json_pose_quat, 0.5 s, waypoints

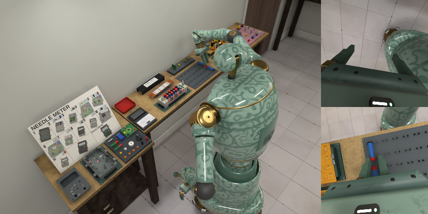R 552 -377 858, -49 3 -87, -2 100 5, 22. L 109 341 497, 0 0 -100, 1 -100 0, 110. Base. Camera -347 895 1983, 53 -46 -71, -71 -70 -7
{"right": {"position": [0.552, -0.377, 0.858], "rotation": [0.252, 0.016, -0.967, -0.020], "gripper": 0.022}, "left": {"position": [0.109, 0.341, 0.497], "rotation": [0.001, -1.000, -0.004, 0.002], "gripper": 0.110}, "base": [0.000, 0.000, 0.000]}

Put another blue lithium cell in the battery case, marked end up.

{"right": {"position": [0.553, -0.384, 0.845], "rotation": [0.259, -0.002, -0.966, -0.005]}}
